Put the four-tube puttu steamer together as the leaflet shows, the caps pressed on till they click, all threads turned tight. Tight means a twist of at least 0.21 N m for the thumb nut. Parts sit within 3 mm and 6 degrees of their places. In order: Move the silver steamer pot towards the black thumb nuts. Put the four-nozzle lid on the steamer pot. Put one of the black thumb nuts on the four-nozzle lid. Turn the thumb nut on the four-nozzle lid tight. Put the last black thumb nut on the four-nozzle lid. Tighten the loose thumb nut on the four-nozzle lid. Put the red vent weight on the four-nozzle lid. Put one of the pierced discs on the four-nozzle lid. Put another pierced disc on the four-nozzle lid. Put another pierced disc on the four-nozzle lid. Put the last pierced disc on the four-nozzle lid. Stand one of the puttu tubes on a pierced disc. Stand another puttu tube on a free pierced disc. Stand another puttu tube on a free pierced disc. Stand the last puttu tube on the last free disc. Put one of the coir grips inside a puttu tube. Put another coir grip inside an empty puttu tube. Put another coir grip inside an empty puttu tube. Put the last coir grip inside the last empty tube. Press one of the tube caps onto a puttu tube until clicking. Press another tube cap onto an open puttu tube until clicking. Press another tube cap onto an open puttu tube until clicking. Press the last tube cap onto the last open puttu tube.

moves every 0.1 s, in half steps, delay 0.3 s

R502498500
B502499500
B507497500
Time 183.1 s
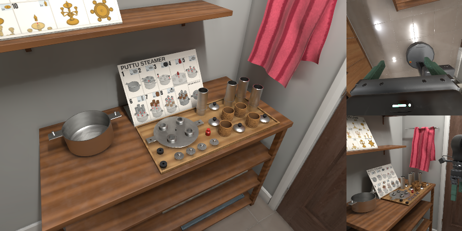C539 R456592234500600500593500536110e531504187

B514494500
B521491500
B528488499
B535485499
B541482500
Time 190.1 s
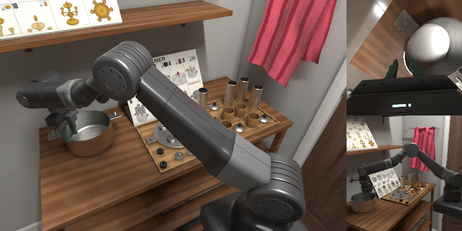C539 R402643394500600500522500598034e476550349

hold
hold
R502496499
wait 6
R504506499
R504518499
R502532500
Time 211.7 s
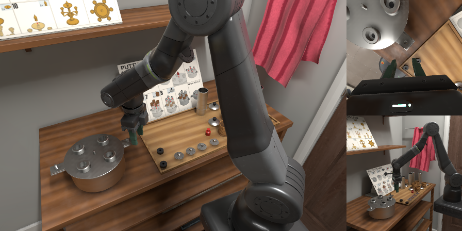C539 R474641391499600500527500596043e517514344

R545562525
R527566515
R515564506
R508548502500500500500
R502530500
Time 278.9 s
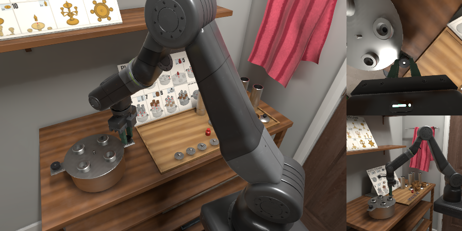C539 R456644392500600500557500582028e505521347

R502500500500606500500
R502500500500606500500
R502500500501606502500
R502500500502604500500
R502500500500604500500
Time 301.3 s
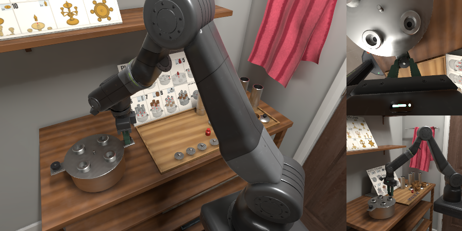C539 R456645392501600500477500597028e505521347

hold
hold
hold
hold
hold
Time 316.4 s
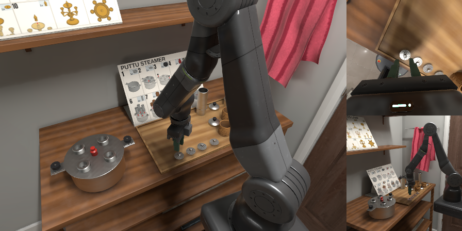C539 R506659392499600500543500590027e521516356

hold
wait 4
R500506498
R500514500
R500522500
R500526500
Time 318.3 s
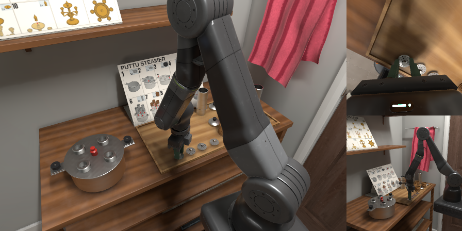C539 R506667392500600500543500590012e514522362

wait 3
R502486499
R500470498
R493446496
R481424495
R463418493
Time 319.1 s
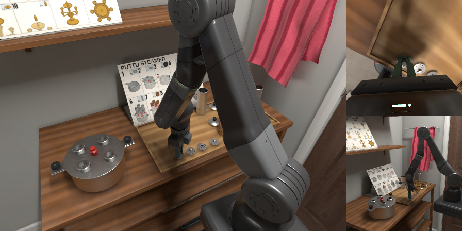C539 R506663392500600500543500590012e516520360

R445424491
R429436489
R416448488
R410458489
R406466488
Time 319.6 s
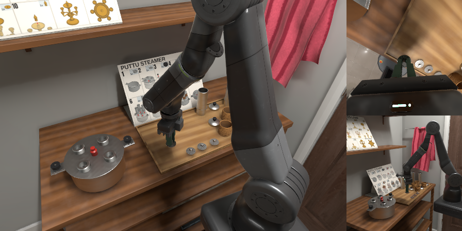C539 R493644390500600500543500590012e525511346

R402474487
R400478486
R402480487
R402480487
R402482487
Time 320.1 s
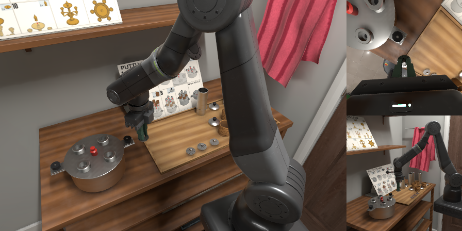C539 R467635387500600500543500590012e516513342

R400482486
R401484485
R403486485
R406490488
R412494489
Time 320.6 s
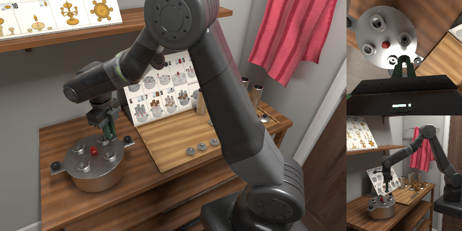C539 R436630383500600500543500590012e503521341

R427500489
R443508490
R462518495
R478526497
R490526498
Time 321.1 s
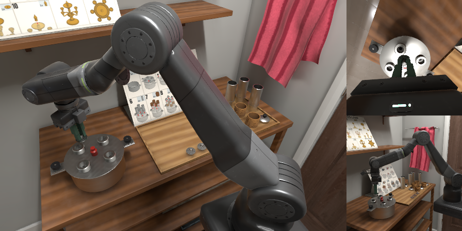C539 R415631380500600500543500590012e489531340

R500522498
R504514499
hold
R502498499
hold
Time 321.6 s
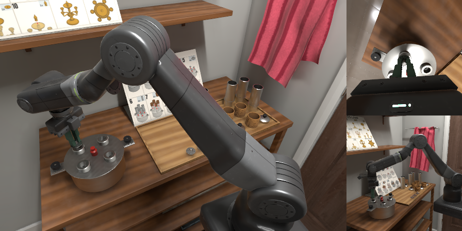C539 R413637380500600500543500590012e485535341

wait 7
R502498500
R501502502
R503504503
R504506501
R502508499
R502508499
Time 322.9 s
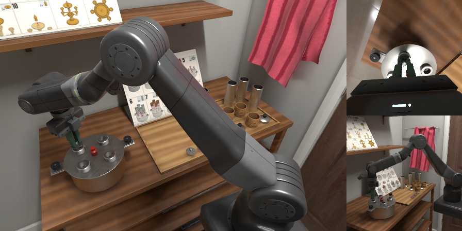C539 R413638381500600500543500590012e485536341

R502508499
R502508499
R502506499
hold
hold
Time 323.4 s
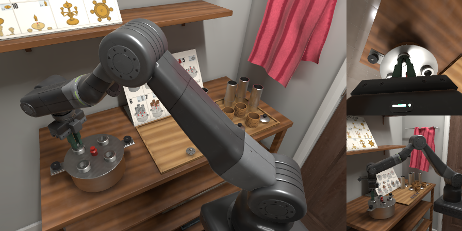C539 R413641381500600500543500590012e484537342

R502500499500500500511
hold
hold
hold
hold
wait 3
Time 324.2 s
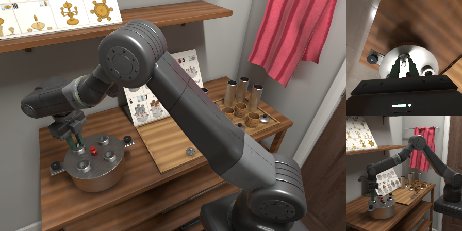C539 R413641381500600500543500590023e484537342

R502484499
R506468499
R520458503
R540456505500500500505
R569466510
R593482514
R605496517
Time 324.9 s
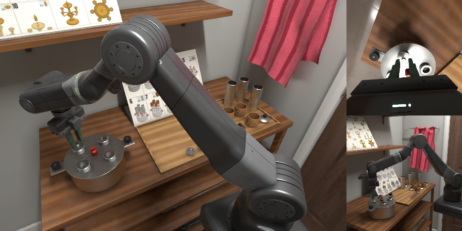C539 R415635381500600500543500590023e489532341

R607506517
R607514517
R607518517
R605518517
R605520517
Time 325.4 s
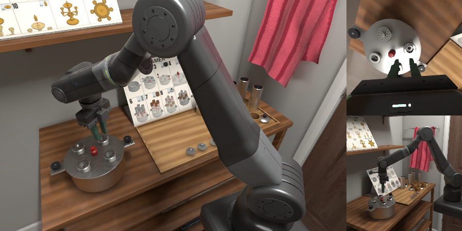C539 R441633385499600500543500590028e505520342

R607522517
R607520517
R607520517
R607522517
R604522519
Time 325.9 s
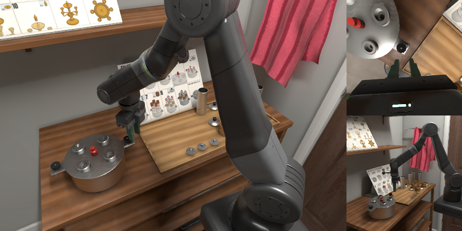C539 R470639390500600500543500590028e517514345

R603524516
R603528516
R599532517
R585534514
R568534510
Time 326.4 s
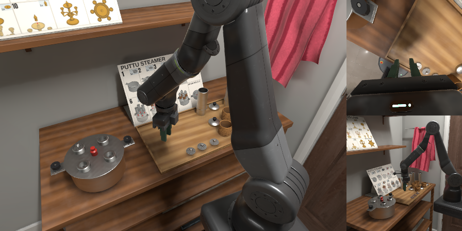C539 R502646396499600500543501590028e527511350

R548534507
R530536505
R514534501
R504528499
R500516498
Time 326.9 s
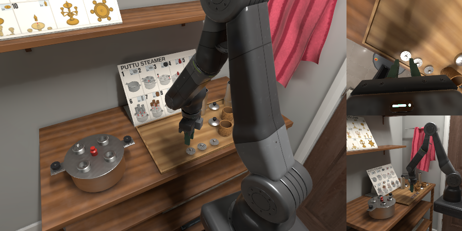C539 R518655399500600500543501590028e528515360

hold
hold
hold
hold
hold
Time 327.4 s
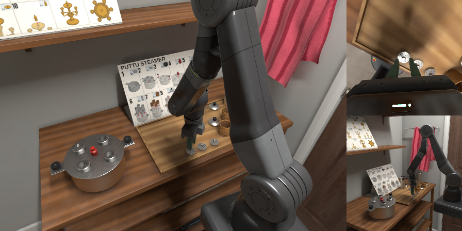C539 R518661399500600500543500590028e526517363

hold
hold
hold
hold
R500500498
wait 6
R500506498
R500514498
R500524498
R500526498
R500522498
R502514499
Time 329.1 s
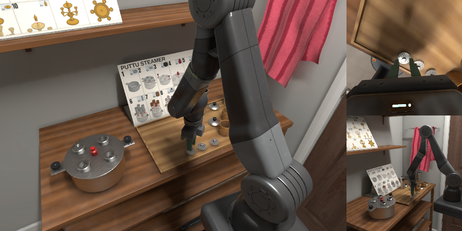C539 R518664399500600500543500590028e524519365

R502506499
hold
hold
R500500500502500500479
hold
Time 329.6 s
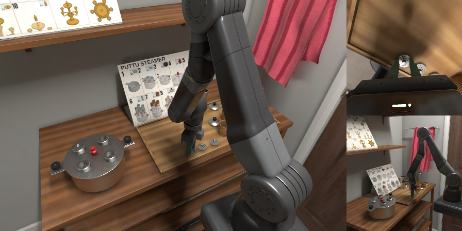C539 R518667399500600500543500590028e522521368

R500498498
hold
hold
hold
hold
hold
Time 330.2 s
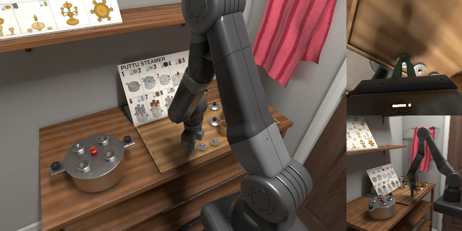C539 R518667399500600501543500590012e522521368

R500486498
R499470498
R485452492
R466440486
R444438476
R427444468
R416452464498498500500
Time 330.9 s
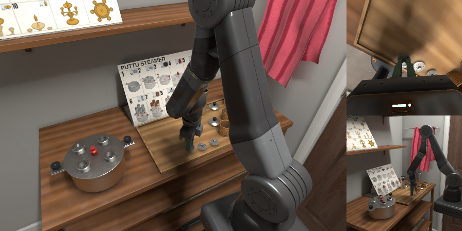C539 R514658397500600501543499590012e525515359

R410458462
R408464462
R408468462
R406472461
R406474461
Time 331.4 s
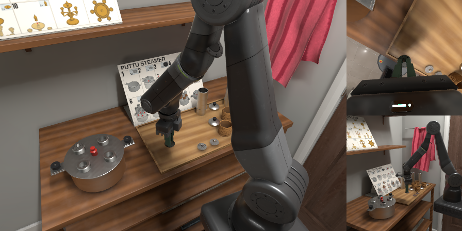C539 R489644387501600501542499591012e523511344

R406474461
R406472461
R408472462
R408474462
R406476461
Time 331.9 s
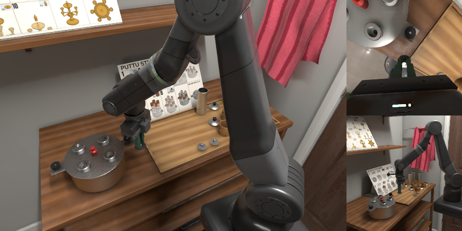C539 R462637376501600500542499591012e516512337

R406478461
R410480464
R416486465
R427494468
R442502474
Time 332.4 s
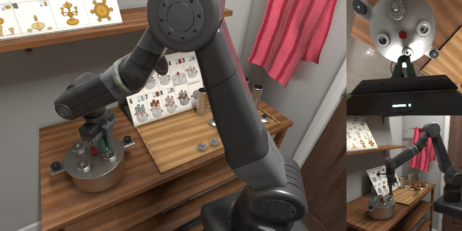C539 R439631367501600500542499591012e505517332

R462514485
R478522491
R491526496
R500526498
R502514499
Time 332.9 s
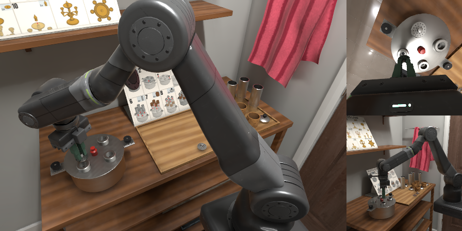C539 R424633361500600500542500591012e495524330

hold
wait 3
R504498501
hold
R504498501
hold
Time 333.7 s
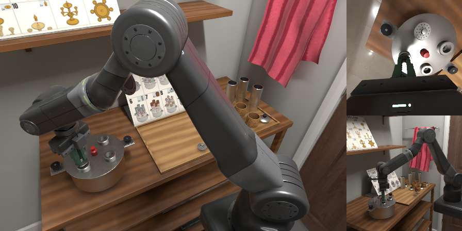C539 R424637360500600500542500591012e494525331

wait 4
R502500500
R502502500
R500506500
R500508500
R502508500
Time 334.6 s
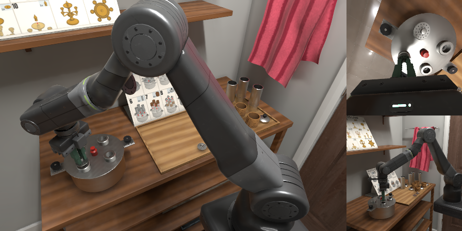C539 R424637361500600500542500591012e494525331

R504508499
R502508499
R502508499
R502506500
hold
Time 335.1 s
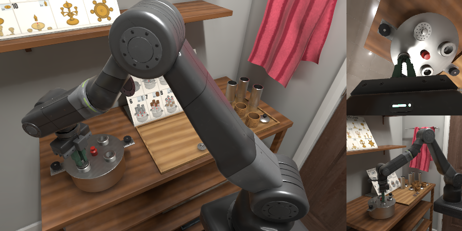C539 R424640361500600500542500591012e492526331

hold
R502500500500502500511
hold
R502500499500500500500
hold
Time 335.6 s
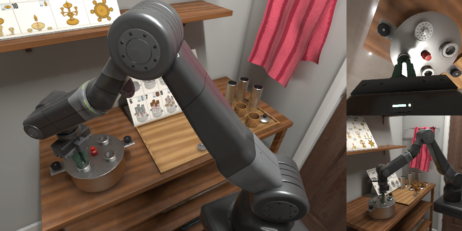C539 R424641361500600500543500590012e492527331

hold
R502498500
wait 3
R502484499
R506472501500500500505
R523464508
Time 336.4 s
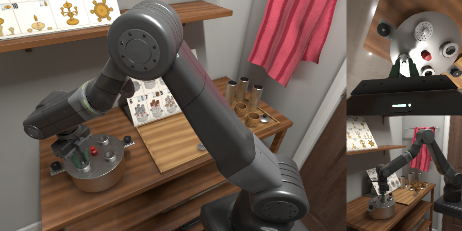C539 R424641361500600500543500590023e492527331

R543464517
R570474527
R590490536500502500500
R597502540
R597508540500504500500
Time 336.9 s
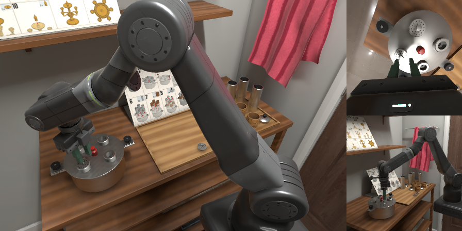C539 R433633364500600500543500590028e500520332

R598510538
R598510538500504500500
R597510540500504500500
R597512540500504498500
R597512540500504498500
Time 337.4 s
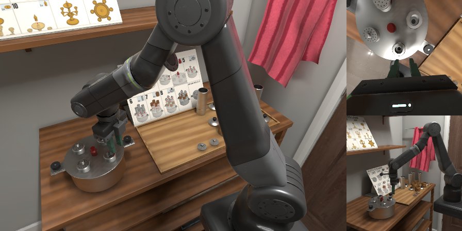C539 R459636375499600499546501589028e514513336

R597510540502504500500
R598510538502504500500
R598510538500504498500
R597512540500504498500
R595512539500504500500
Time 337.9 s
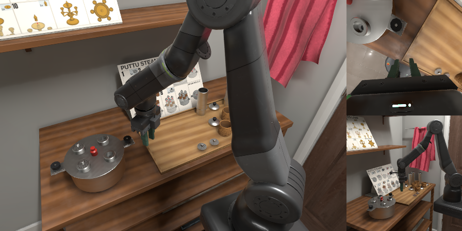C539 R483639385499600500549501587028e525509341

R595510539500504500500
R595512539502504499500
R594520539502504499500
R586526535
R571534529500502498500
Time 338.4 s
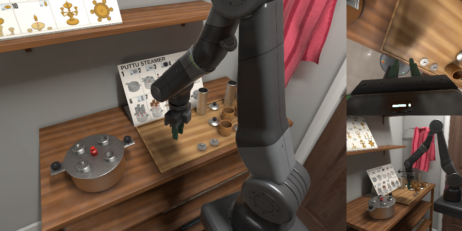C539 R510642396499600499552501585028e534508348

R554544523
R536552515
R521556507
R510546502
R502532500
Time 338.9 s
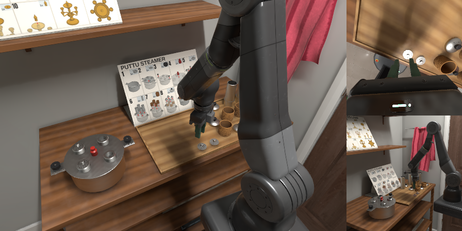C539 R529652404499600500554501584028e536513361

R500514498
hold
hold
R500500498
hold
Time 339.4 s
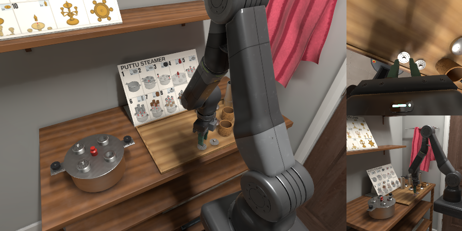C539 R531661405500600500554500584028e533517368

hold
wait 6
R499500498
hold
hold
hold
